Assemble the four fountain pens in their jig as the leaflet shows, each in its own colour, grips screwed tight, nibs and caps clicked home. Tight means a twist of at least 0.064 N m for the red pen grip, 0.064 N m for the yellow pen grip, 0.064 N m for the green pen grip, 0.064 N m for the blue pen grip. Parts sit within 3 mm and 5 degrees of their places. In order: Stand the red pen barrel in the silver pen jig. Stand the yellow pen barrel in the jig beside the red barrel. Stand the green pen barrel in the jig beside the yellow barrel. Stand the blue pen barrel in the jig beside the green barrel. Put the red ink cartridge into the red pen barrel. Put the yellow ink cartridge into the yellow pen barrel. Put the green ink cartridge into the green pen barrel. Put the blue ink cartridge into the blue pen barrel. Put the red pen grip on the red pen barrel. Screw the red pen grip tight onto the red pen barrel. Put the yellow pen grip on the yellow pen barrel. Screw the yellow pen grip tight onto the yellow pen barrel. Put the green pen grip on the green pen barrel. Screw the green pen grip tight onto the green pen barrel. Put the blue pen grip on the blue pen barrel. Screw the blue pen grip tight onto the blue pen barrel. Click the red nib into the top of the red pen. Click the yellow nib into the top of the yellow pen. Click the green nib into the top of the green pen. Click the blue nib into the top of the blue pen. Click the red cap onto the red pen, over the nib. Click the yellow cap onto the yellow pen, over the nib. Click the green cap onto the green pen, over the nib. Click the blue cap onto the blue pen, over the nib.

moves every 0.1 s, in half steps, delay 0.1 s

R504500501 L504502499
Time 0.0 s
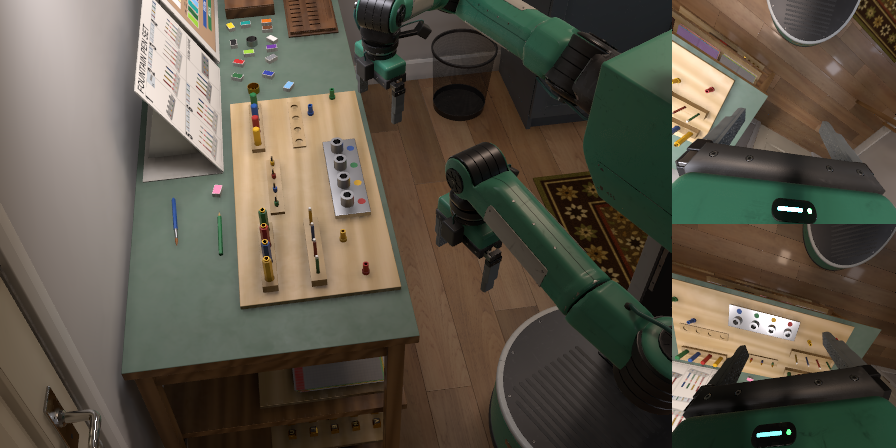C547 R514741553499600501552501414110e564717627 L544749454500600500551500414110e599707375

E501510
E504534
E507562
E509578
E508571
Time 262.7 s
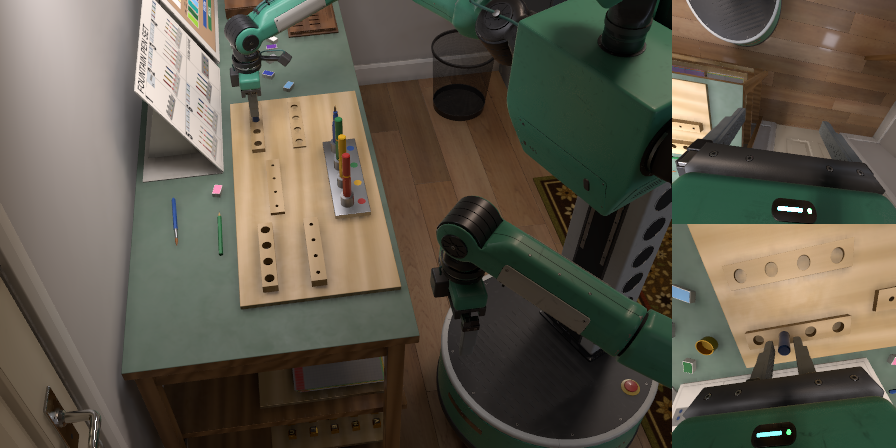C547 R441793621499600500509500400028e524718657 L537749425500600500510500401110e614713374

hold
hold
R502498499501500502480
hold
hold
R502496499
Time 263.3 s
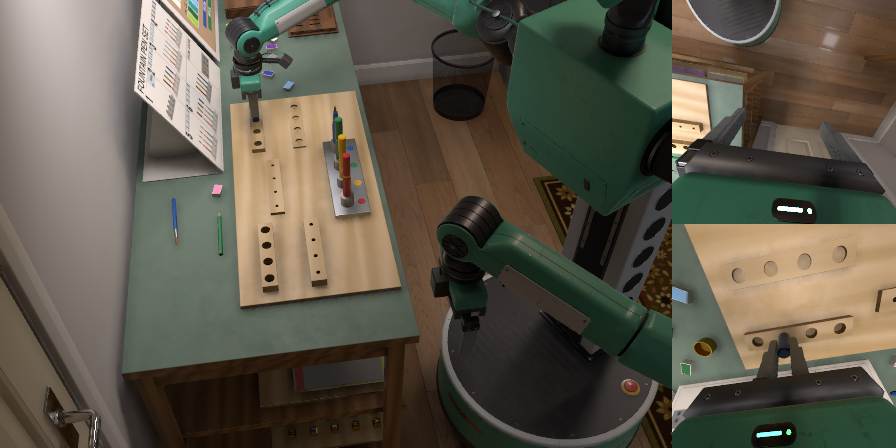C547 R441794621499600500509500400017e524718657 L537749425500600500510500401110e614713374

R502486499
R502468499
R516452491
R539442476
R560440464
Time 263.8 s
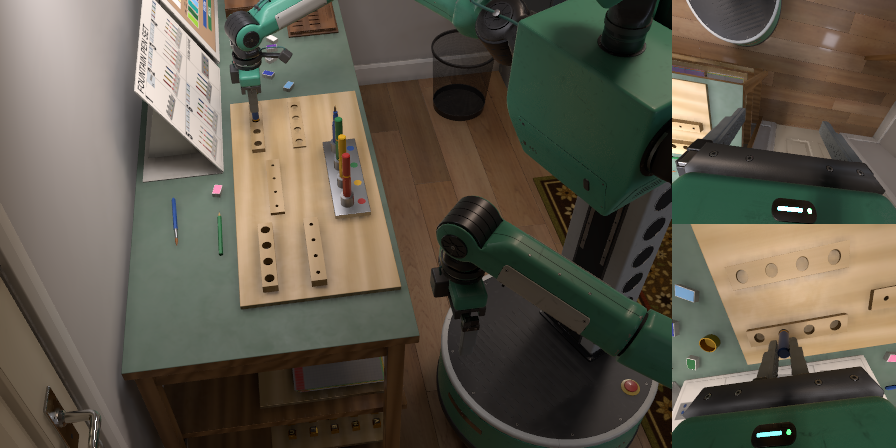C547 R441789620498600500510500400016e525716658 L537749425500600500510500401110e614713374

R573442456499500498500
R576444453
R578444453e528486517
R578446453
R578446453
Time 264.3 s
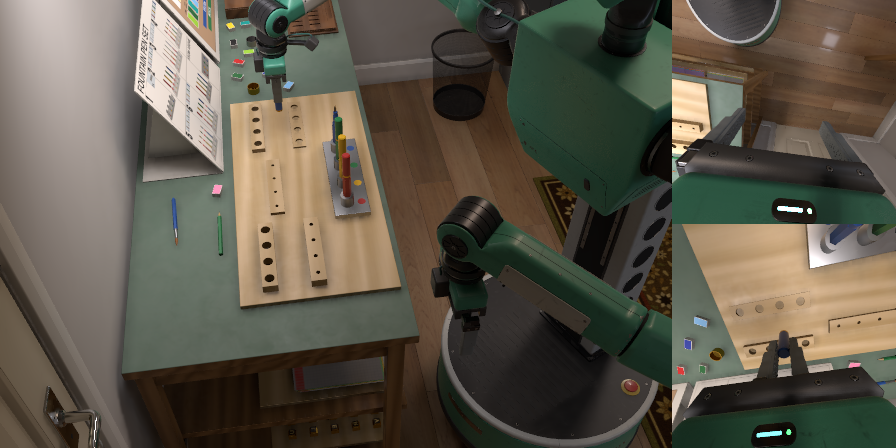C547 R459775609499600500510500400016e534709664 L537749425500600500510500401110e614713374

R578446453
R577444451499500498500
R577446451
R578448453
R573458456
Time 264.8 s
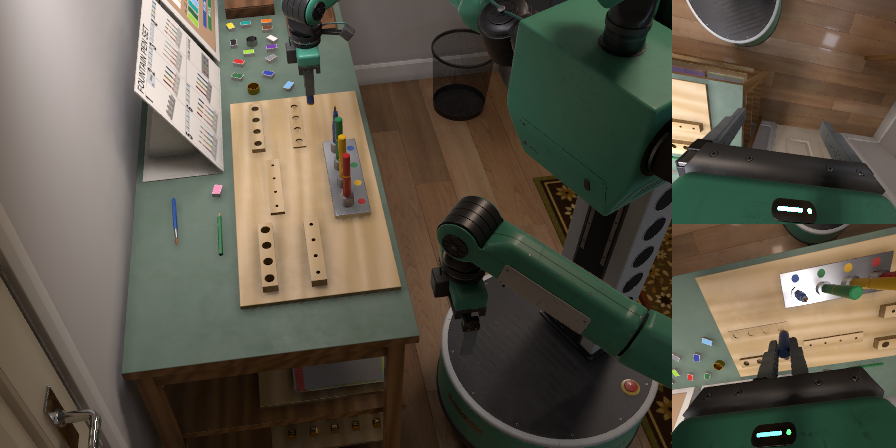C547 R479761596499600500510500400016e540707666 L537749425500600500510500401110e614713374

R558480465
R540496474
R519500488499500498500
hold
hold
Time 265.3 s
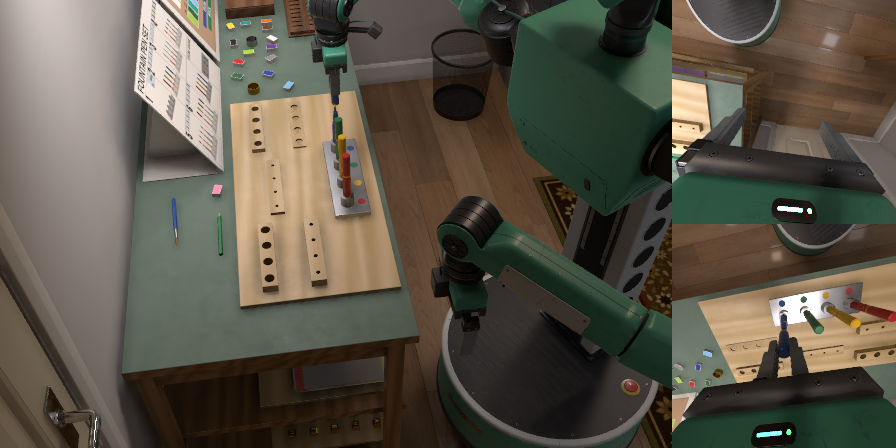C547 R491756589499600500510500400016e541706667 L537749425500600500510500401110e614713374

hold
R502506499
R502516499501500502500
R502526499
R502528499499500502500
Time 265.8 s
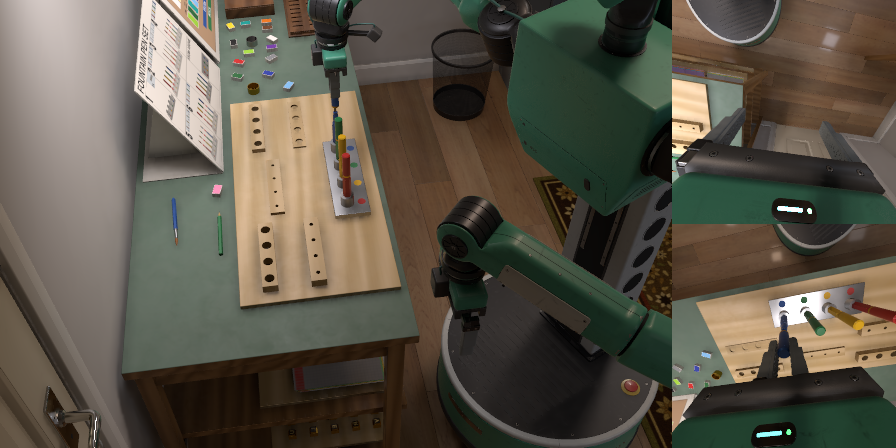C547 R491759589499600500510500400016e541706667 L537749425500600500510500401110e614713374

R502524499
R504518499
R502512499
R502508499
R502506499
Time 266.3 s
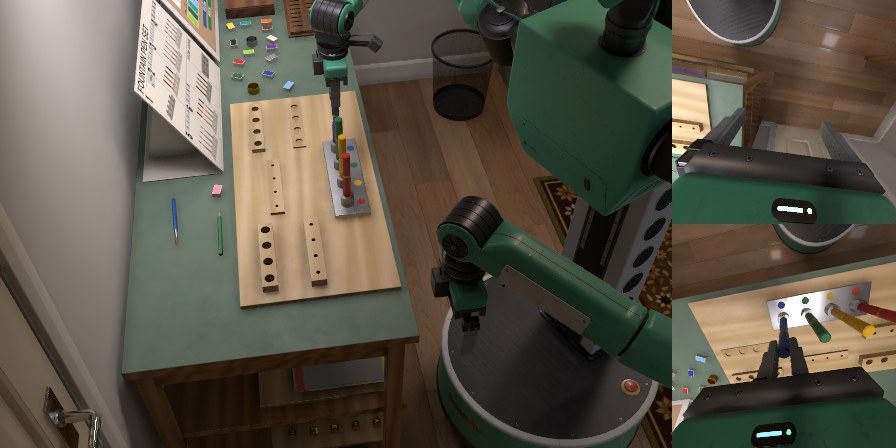C547 R491764589498600500510500400016e542705667 L537749425500600500510500401110e614713374

R504506499
hold
hold
hold
R502510499
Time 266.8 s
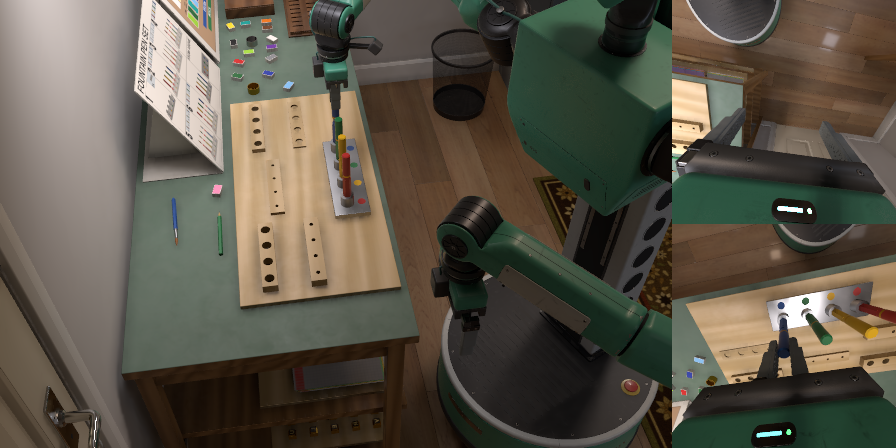C547 R491766589498600500510500400016e542705667 L537749425500600500510500401110e614713374

R502520501
R502522499
R502516499
R502512499
R504514499
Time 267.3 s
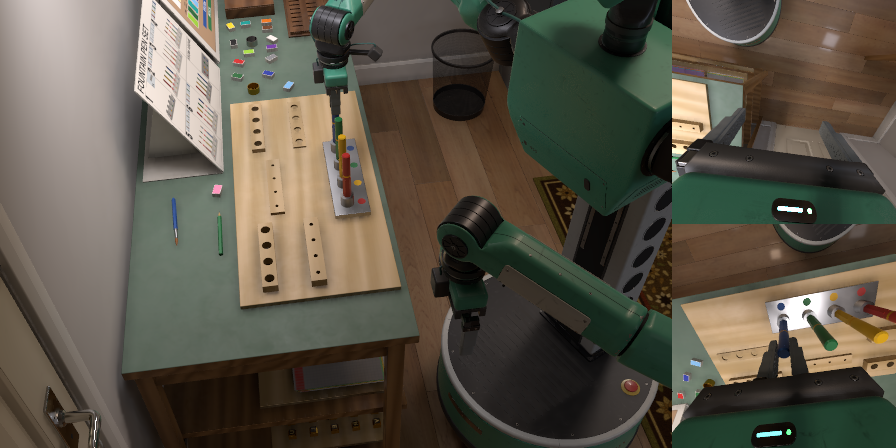C547 R491770589498600500510500400016e541705667 L537749425500600500510500401110e614713374

R502514499
hold
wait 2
R502500501
R502490501
R502488499
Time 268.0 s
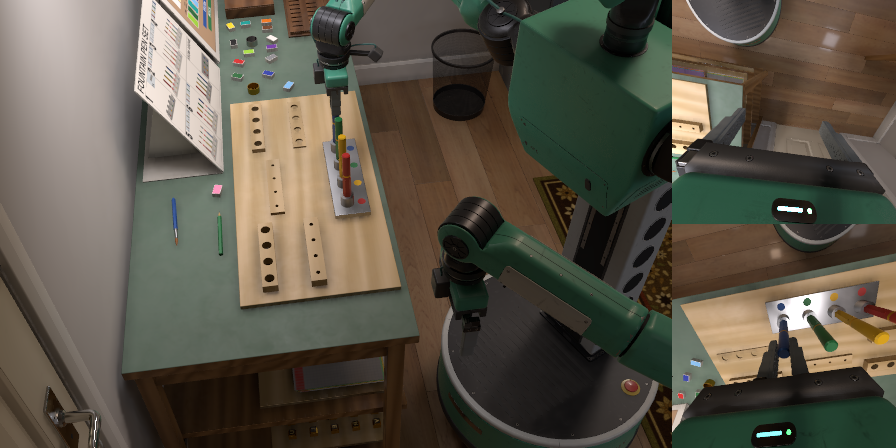C547 R491770589498600500509500400016e541705667 L538749425500600500510500401110e614713374

hold
hold
hold
hold
R502502501
R502506499
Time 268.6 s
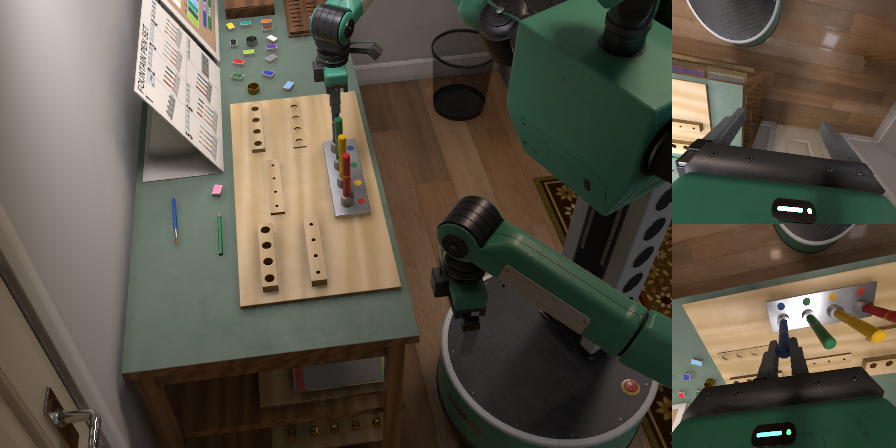C547 R491769589498600500510500400016e541705667 L537749425500600500510500401110e614713374

hold
R504500499500500500512
hold
hold
hold
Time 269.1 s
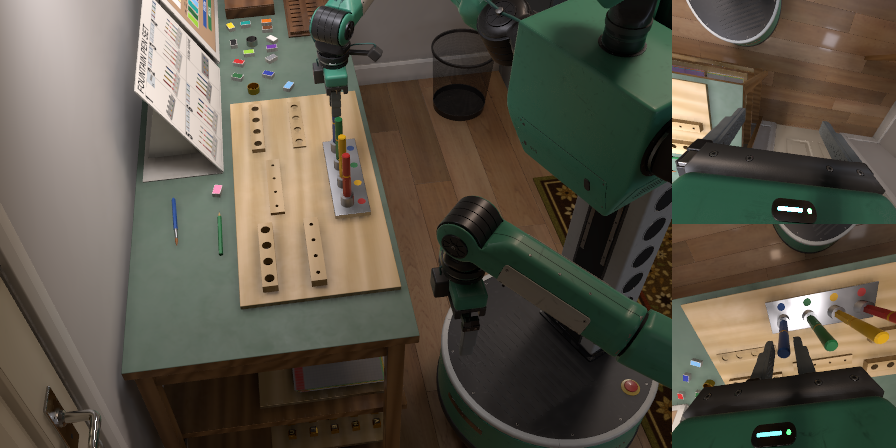C547 R491770589499600500510500400028e541705667 L537749425500600500510500401110e614713374

R502494499e496510499
R502468499
R502440501
R507424510
R513422523
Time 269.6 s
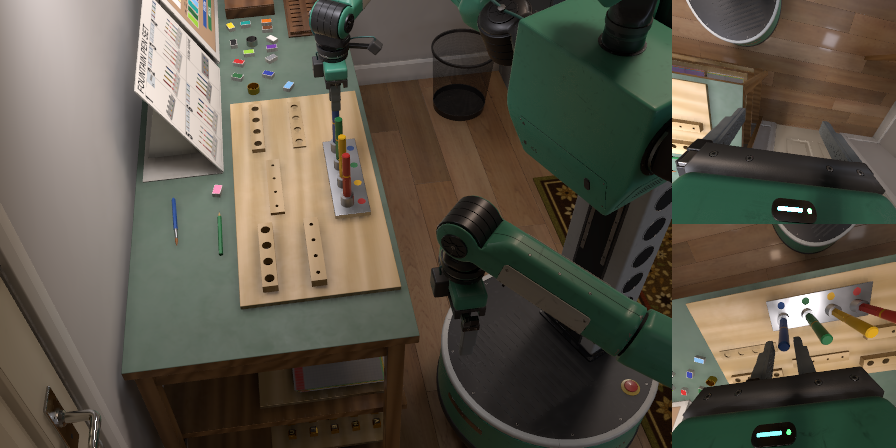C547 R491764589499600500510500400028e542706667 L537749425500600500510500401110e614713374

R524436547
R532454568
R535462577e587478521
R535464577501500498500e584484518
R528478563e568488512
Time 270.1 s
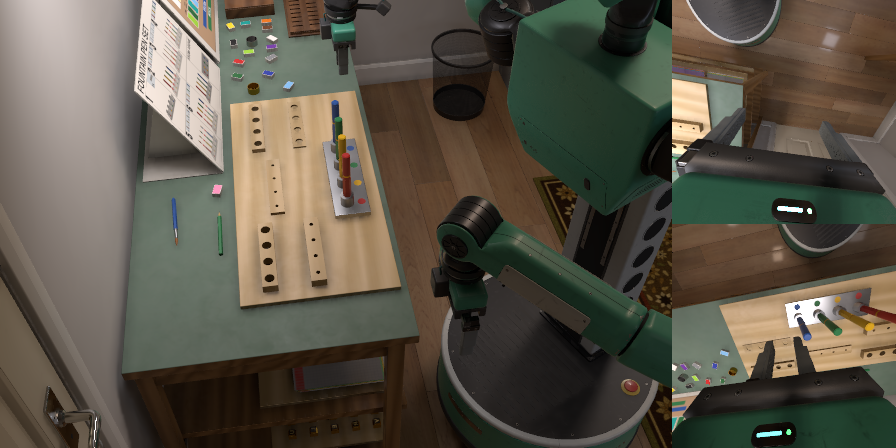C547 R497749602498600499510500400028e559700672 L537749425500600500510500401110e614713374

R521494544
R512500521500500500500
hold
R502498501
hold
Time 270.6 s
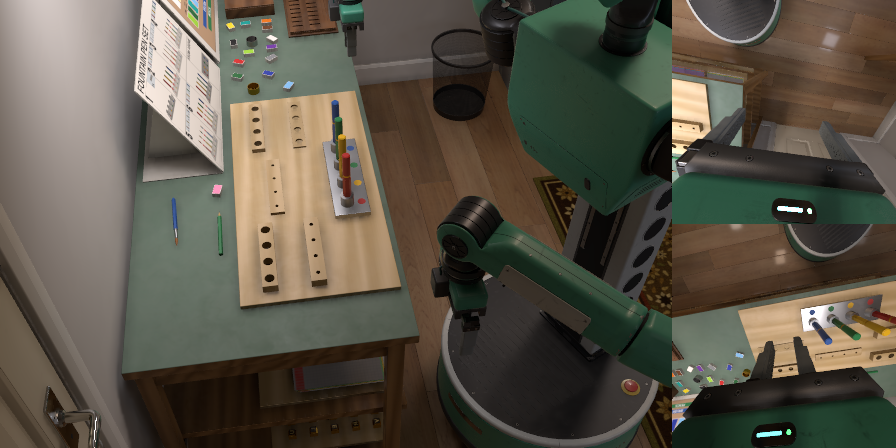C547 R501746612499600499510500400028e571698674 L537749425500600500510500401110e614713374

hold
hold
hold
hold
hold
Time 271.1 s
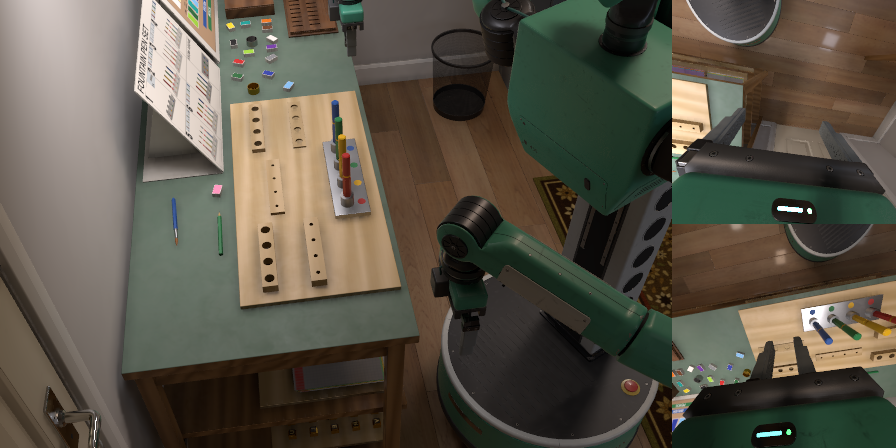C547 R501746613499600500510500400028e571698674 L537749425500600500510500401110e614713374

hold
hold
hold
hold
hold
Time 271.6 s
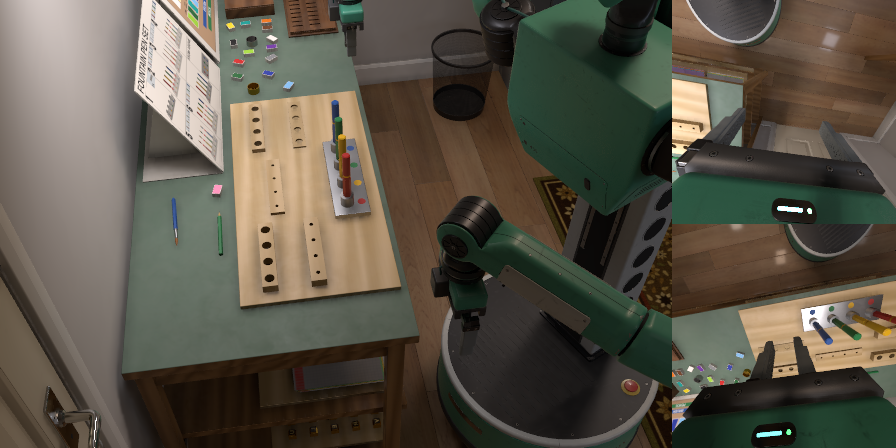C547 R501746613499600500510500400028e571698674 L537749425500600500510500401110e614713374

done
